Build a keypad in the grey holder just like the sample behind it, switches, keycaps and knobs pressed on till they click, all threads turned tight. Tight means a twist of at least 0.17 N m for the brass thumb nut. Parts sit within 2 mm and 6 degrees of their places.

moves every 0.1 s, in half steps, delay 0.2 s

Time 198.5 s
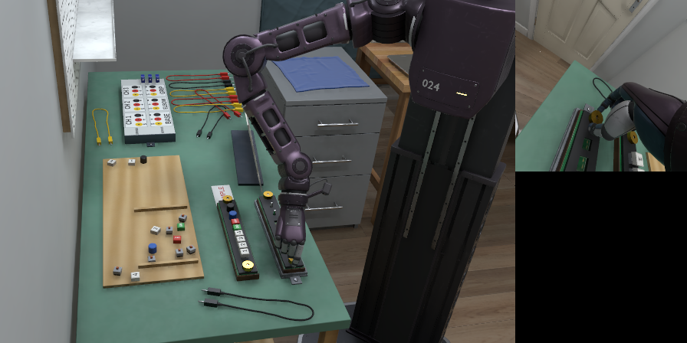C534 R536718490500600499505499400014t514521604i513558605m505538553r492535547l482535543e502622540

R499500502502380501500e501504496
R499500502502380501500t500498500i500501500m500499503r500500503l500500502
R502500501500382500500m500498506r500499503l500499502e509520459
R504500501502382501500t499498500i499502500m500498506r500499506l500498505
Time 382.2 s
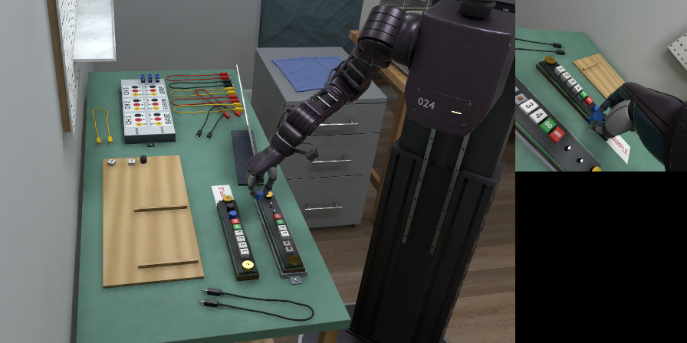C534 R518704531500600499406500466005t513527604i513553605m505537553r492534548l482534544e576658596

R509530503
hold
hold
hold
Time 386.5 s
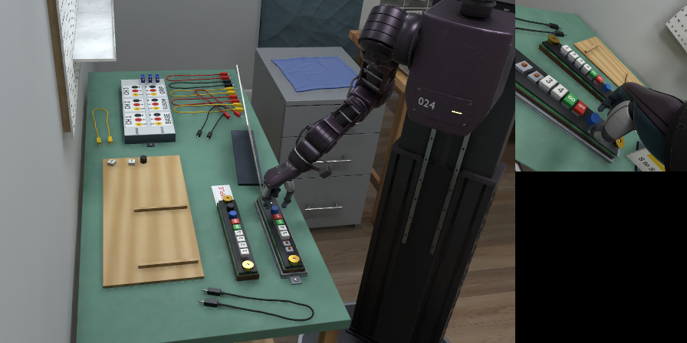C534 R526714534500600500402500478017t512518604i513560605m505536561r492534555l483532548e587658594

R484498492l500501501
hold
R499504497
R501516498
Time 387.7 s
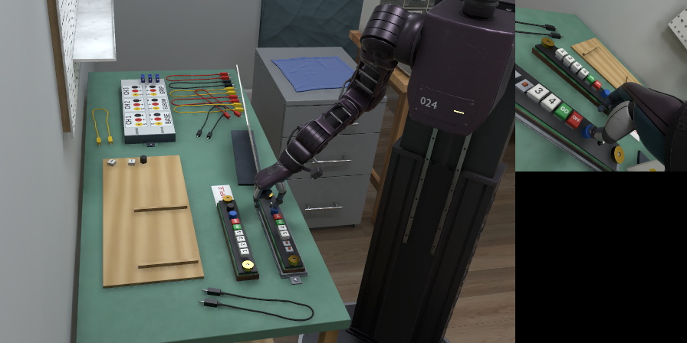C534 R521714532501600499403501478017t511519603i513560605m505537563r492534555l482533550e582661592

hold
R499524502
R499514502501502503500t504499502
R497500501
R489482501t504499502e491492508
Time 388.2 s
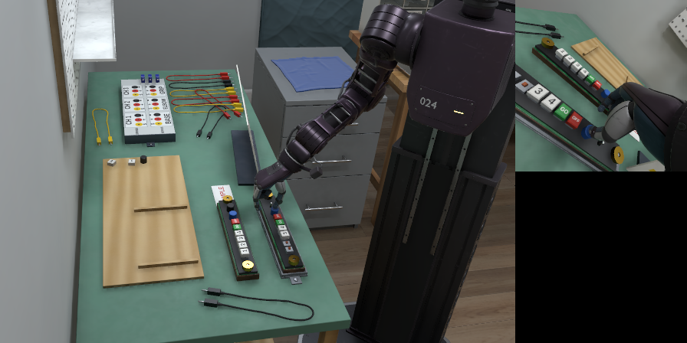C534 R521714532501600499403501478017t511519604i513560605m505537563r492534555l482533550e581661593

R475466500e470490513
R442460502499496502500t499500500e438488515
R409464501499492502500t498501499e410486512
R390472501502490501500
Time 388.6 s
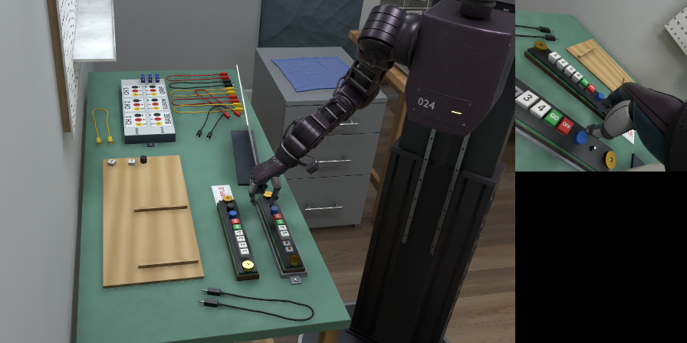C534 R517709532501600500402501478018t515518606i513560605m505537563r492534555l482533550e579660594

R386478502502488501500
R389480503500488500500t499500499
R387478503499488502500
R387478503499488502500
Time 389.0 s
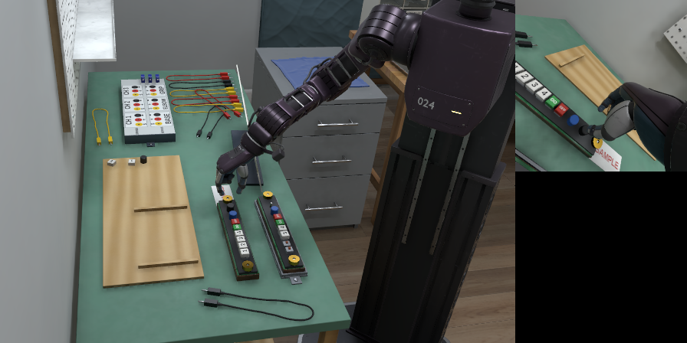C534 R495704533501600500404501471017t513519605i513560605m505537563r492534556l482533550e559657595

R392480502499488502500
R403482501
R422484501500496500500
R445488501
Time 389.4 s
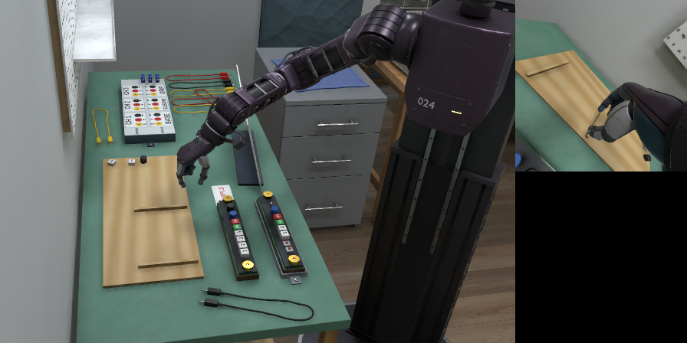C534 R473700533500600500407500463017t513519604i513560605m505537563r492534556l482533550e541649593

R464492501e471482492
R483496501
hold
hold
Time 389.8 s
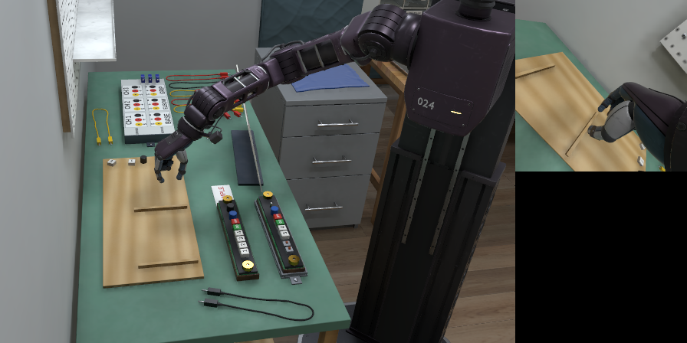C534 R462698534501600500408501462017t513519604i513560605m505537563r492534556l482533550e531645590

hold
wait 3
B498498500
B491491500
B481480500
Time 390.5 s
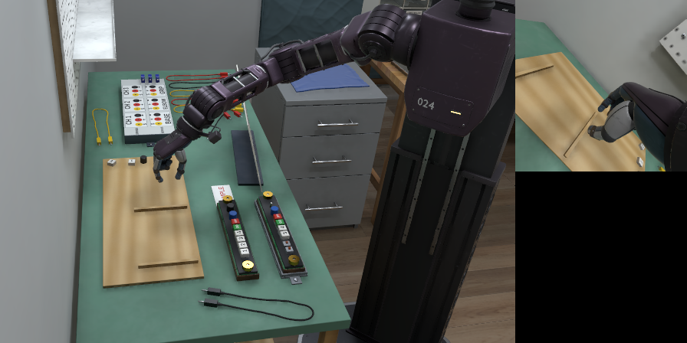C534 R461698534501600500408500462017t513519604i513560605m505537563r492534556l482533550e530644590

B470470501
B463463501
B458457501
B456455500
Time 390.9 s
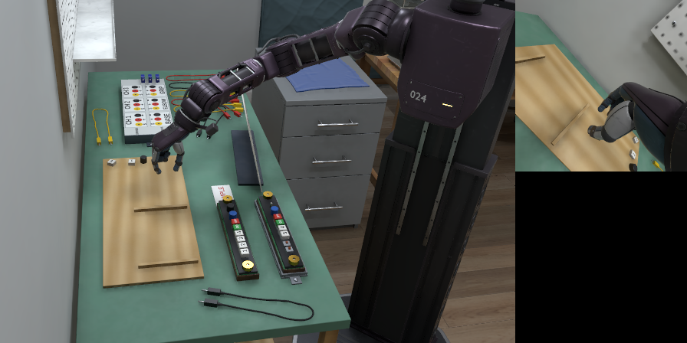C534 R459698546501600500408501462017t513519604i513560605m505537563r492534556l482533550e528644599

B456456500
B459459501
B466465501
B473473500
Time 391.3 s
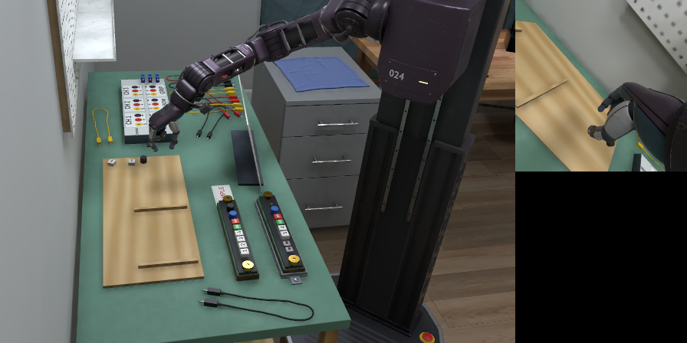C534 R453698572501600500408500462017t513519604i513560605m505537563r492534556l482533550e522644624

B483483500
hold
hold
R499500496 B500500500
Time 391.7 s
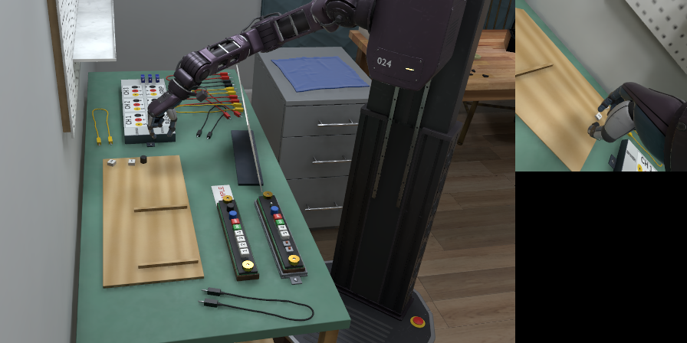C534 R450698585501600499408500462017t513519604i513560605m505537563r492534556l482533550e519644641

R487510508500498500500
R473522525500490500500
R463530528500468500500
R460530527500448500500
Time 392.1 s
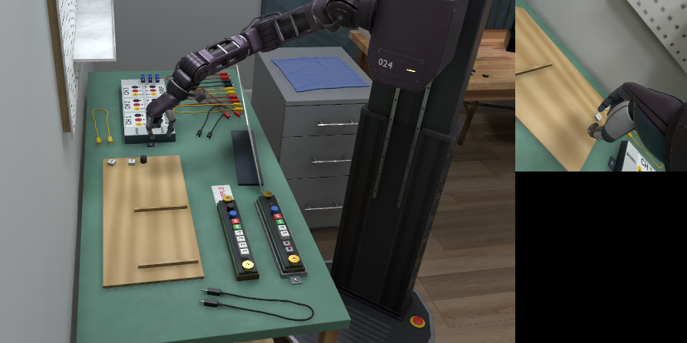C534 R448700586501600500408501460017t513519604i513560605m505537563r492534556l482533550e518644641

R460528527502442501500e457468477
R461526527501444503500e469508460
R470530522499450504500e480538447
R480538515499458502500
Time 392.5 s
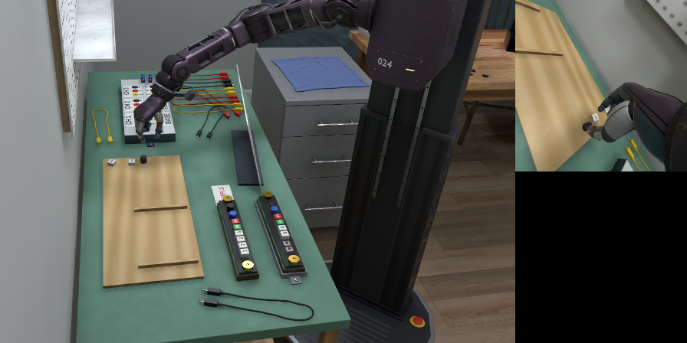C534 R440706592501600501427502432017t513519604i513560605m505537563r492534556l482533550e510637639

R490538505499472502500
R498532499
R503520499
hold
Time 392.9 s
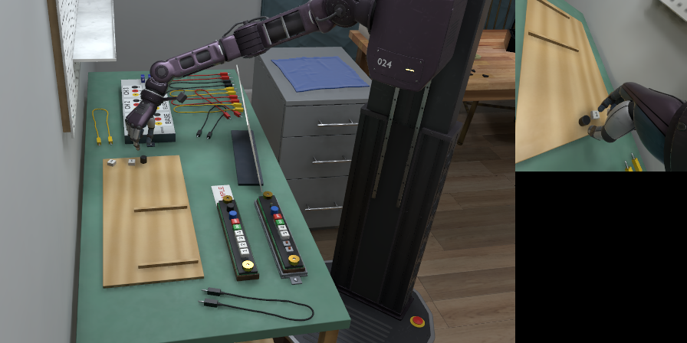C534 R436713594500600500446500416017t513519604i513560605m505537563r492534556l482533550e507644627

hold
hold
hold
hold
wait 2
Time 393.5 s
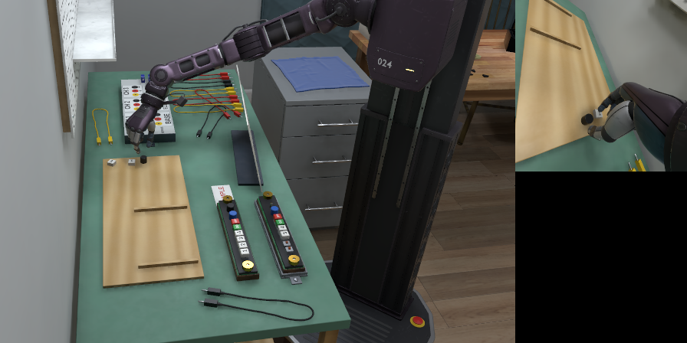C534 R436715594500600500446500416017t513519604i513560605m505537563r492534556l482533550e507646625

hold
hold
R504498499
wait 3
R501516496500498500500
R502534494
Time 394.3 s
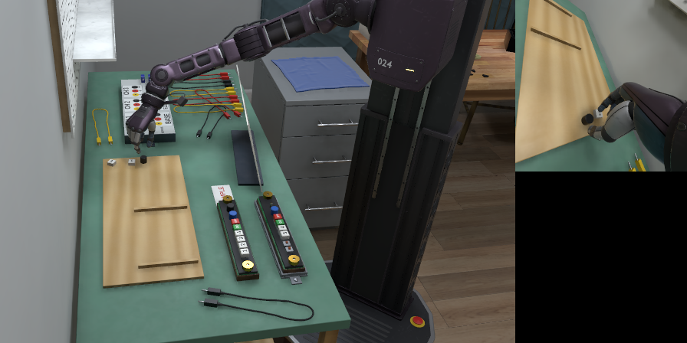C534 R436715595499600500446500416017t513519604i513560605m505537563r492534556l482533550e507646625

R503536492
R502528494501500498500
R503514497
hold
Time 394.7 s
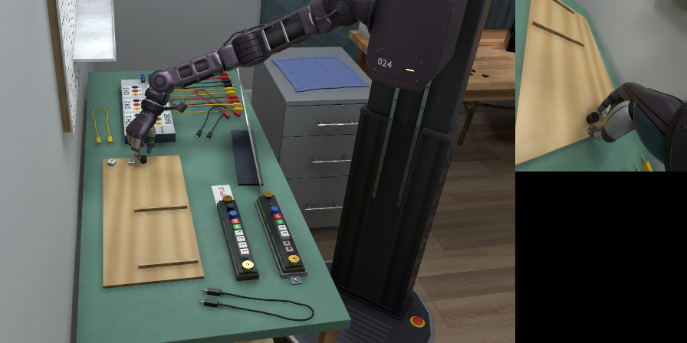C534 R436721594500600500447500415017t513519604i513560605m505537563r492534556l482533550e506648620

hold
hold
Rt500504500i500496500
hold
Rt500504500i500496500
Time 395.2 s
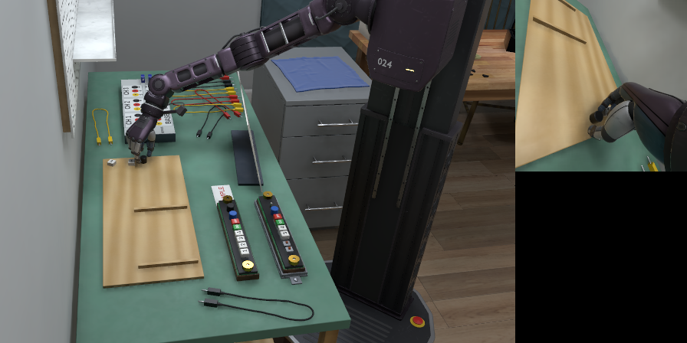C534 R436723594501600500447500415017t513519604i513560605m505537563r492534556l482533550e505649617

Rt500504500i500495500
R503498499
Rt500503500i500495500
Rt500503500i500495500
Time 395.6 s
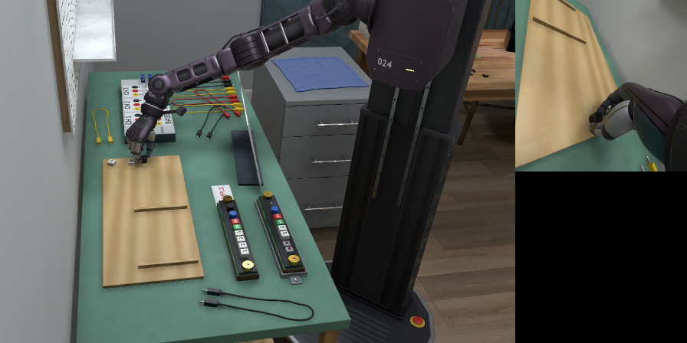C534 R436723594501600500447500415010t513524604i513555605m505537563r492534556l482533550e505649617

Rt500504499i500495499m500500499
Rt501509497i502490496m500500497r500500498l500500498
Rt501514495i502486494
R503484499i502487495m500500497r500500497l501500498
R503460497t501515496m500500497l501500498
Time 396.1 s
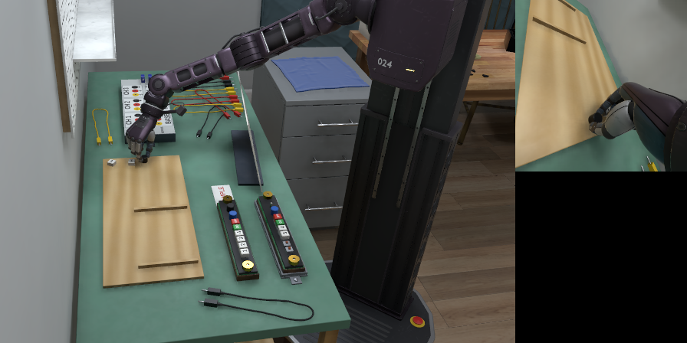C534 R436723594501600500447500415007t513524604i513552605m505537562r492534555l482533550e505649617

R515434488i502487496r500500498
R533418471m500500497r500500498l500500498
R555416449e516434585
R574432430m500500497r500500498l500500498
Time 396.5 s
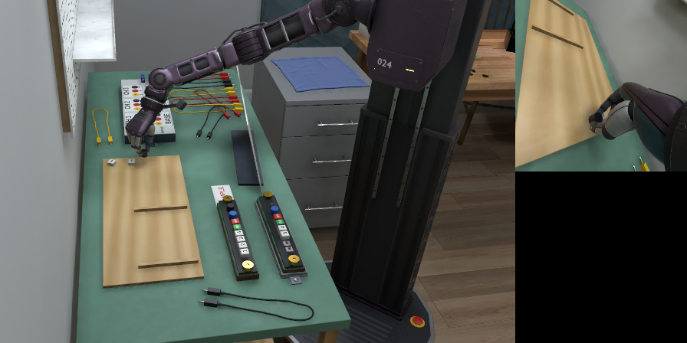C534 R436716593500600500447501415006t513525604i513551605m505537558r492534552l483533547e507646625

R586452417
R590460414m500500498r500500498l500501498
R590462414e510490516
R589462416m500501498r500501498
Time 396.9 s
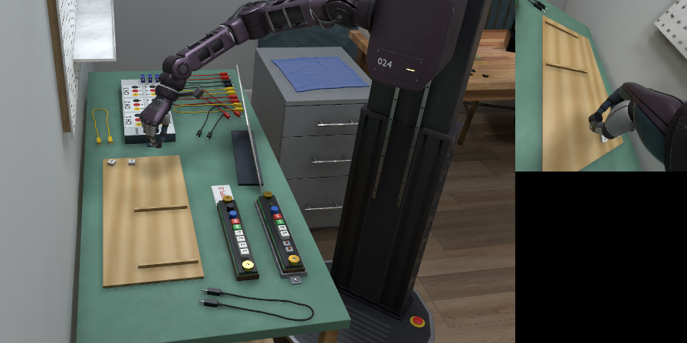C534 R450702581500600501447501415006t512526604i513552605m505537555r492533550l482533545e509633639

R589460416
R587460415
R588462413
R588462413r499501499l500501499
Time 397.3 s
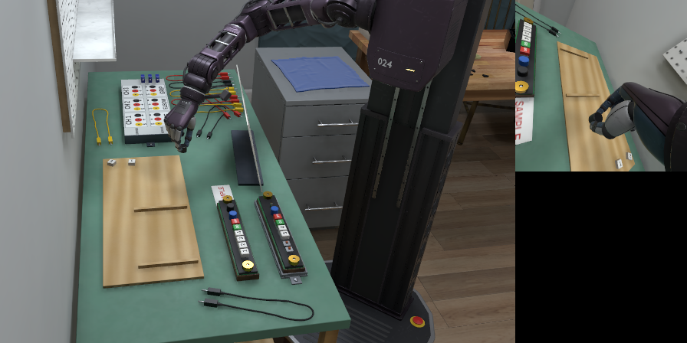C534 R468694564500600500447500415007t512526604i513552605m505538553r492534548l482534544e511634641

R592472421500500500500
R601490430
R607516449
R607546474
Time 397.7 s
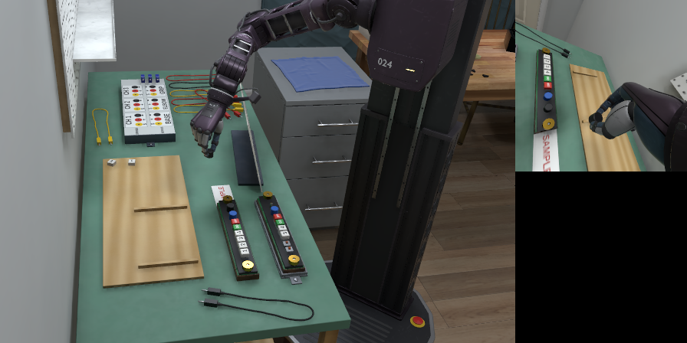C534 R486687547500600500446500416007t512526604i513552605m505538553r492535547l482535543e509641634

R602566496
R599578506
R590576507
R577570504
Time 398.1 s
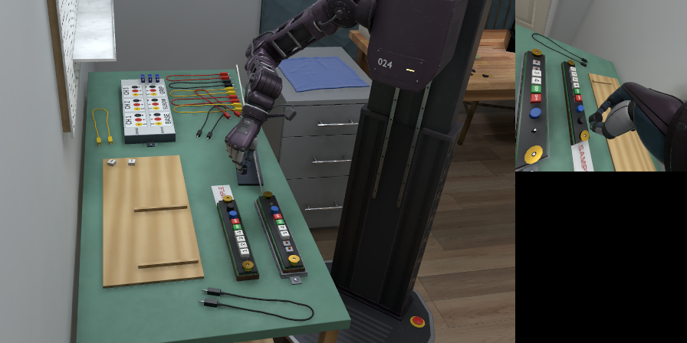C534 R508695542500600500446500416007t512526604i513552605m505538553r491535547l482535543e518655629

R552558502
R527548502
R508532501
R503514499
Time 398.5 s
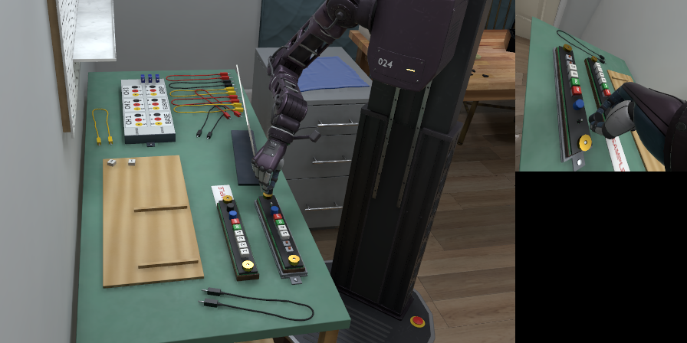C534 R523709543500600500447500416007t512526604i513552605m505538553r491535547l482535543e532664630

hold
hold
hold
hold
hold
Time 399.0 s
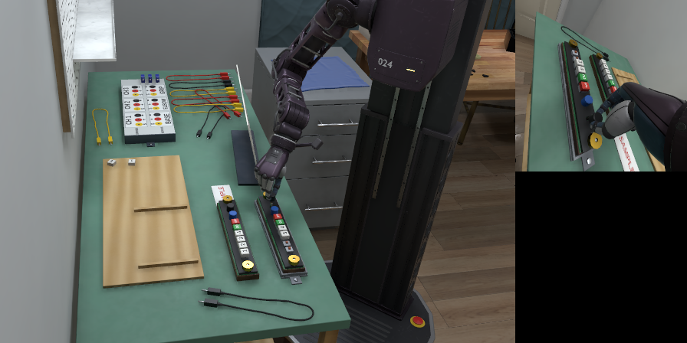C534 R524713543500600500447500415007t512526604i513552605m505538553r491535547l482535543e535665630

hold
hold
hold
R501502498
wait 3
R499500496
R500502494
R500502494
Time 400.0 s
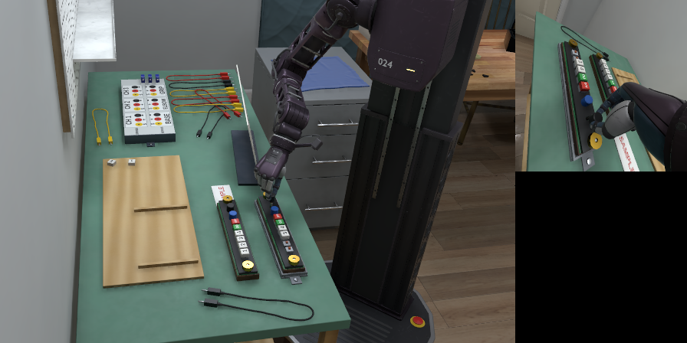C534 R524713543500600500447500415007t512526604i513552605m505538553r491535547l482535543e535665630

hold
R501504498
R501506498
R503508499
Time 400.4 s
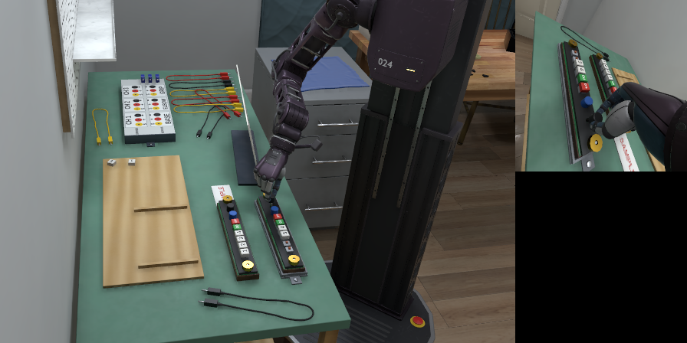C534 R524713542500600500447500415007t512526604i513552605m505538553r491535547l482535543e535666630

R501508498
R501508498
R501510498
Rt503514496r500501500
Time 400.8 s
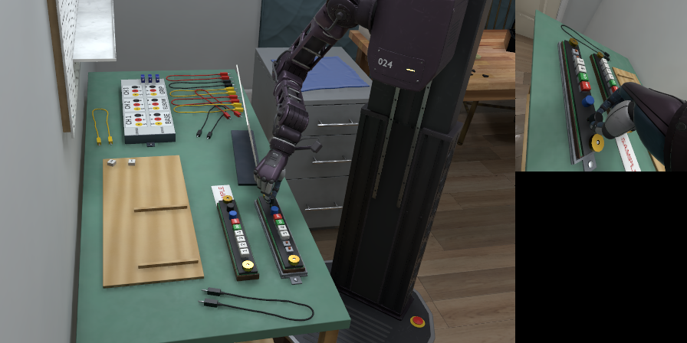C534 R524715542500600500447500415007t512526604i513552605m505538553r491535547l482535543e535666630

hold
hold
R503500499
R503492499
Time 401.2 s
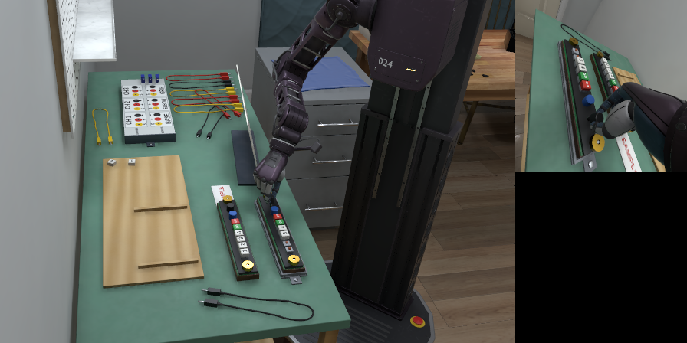C534 R524715542500600500447500415007t512526604i513551605m505538553r491536547l482535543e535666629

R501488498
R501486498
R501490498
hold
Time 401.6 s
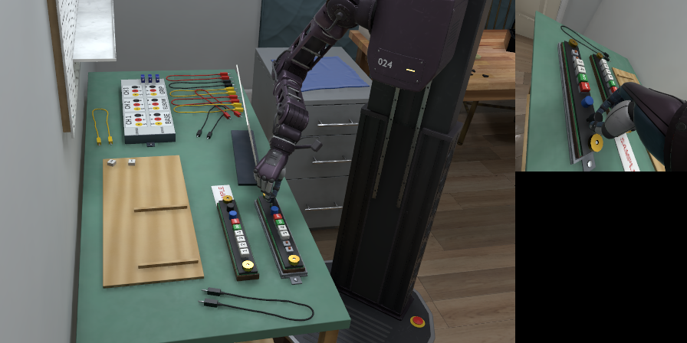C534 R524713542500600500447500415007t513526604i513551605m505538553r491536547l482535543e535666630

hold
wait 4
R503504499
R503508499503500499500
R503510499
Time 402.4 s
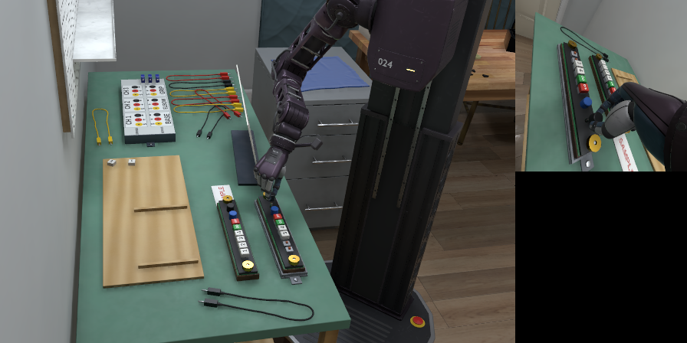C534 R524713542500600500447500415007t513526604i513552605m505538553r491536547l482535543e534665630

R501508498
R501508498
R501508498
R501508498
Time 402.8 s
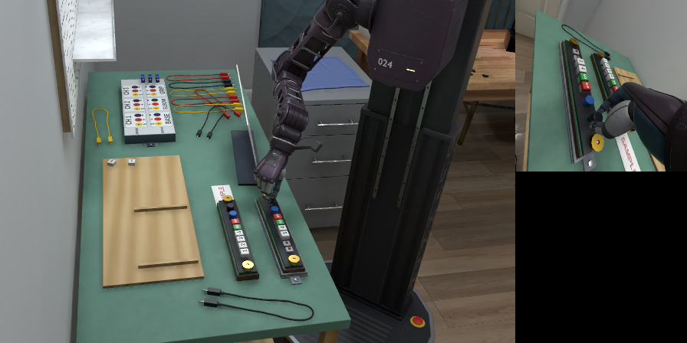C534 R524714542501600501447501415007t513526604i513552605m505538553r491536547l482535543e535666629

R503508499
R503508499
hold
hold
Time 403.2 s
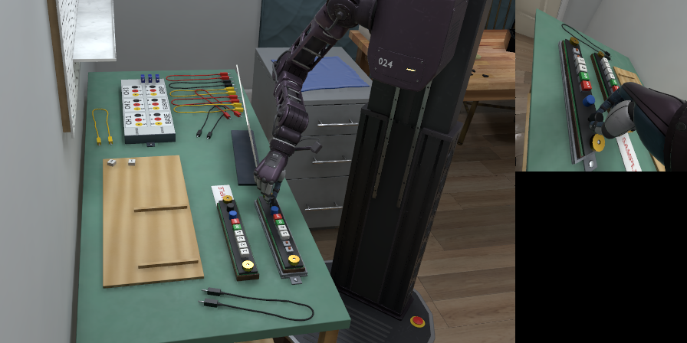C534 R524715542500600501447501415007t513526604i513551605m505538553r491536547l482535543e535666629

R501500498
R501494498
R501488498t500514495
R501486498
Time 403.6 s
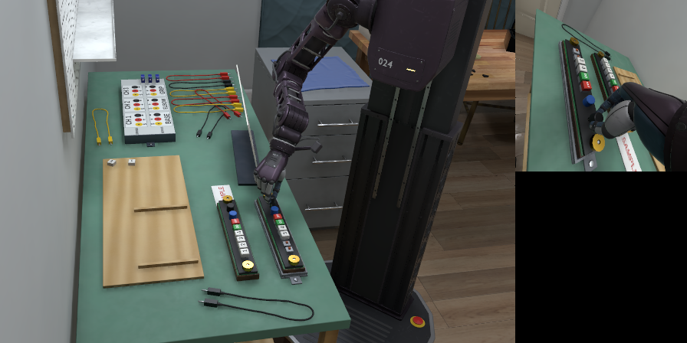C534 R524715542500600501447501415007t513526604i513551605m505538553r491536547l482535543e535666629

R503490499
hold
R501498498
hold
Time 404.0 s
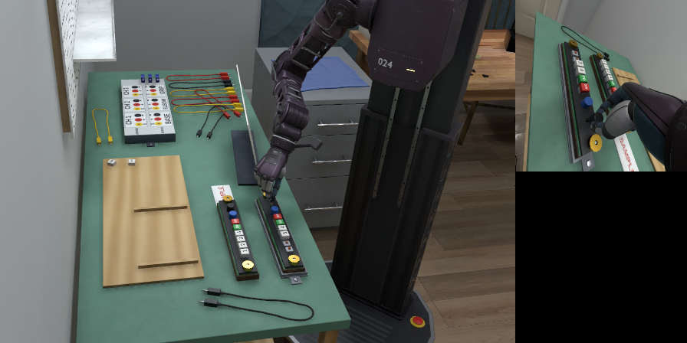C534 R524713542501600501447501415007t512526604i513552605m505538553r491536547l482535543e534666629

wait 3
R501506498
R501510498501500503500
R501510496
R503508499
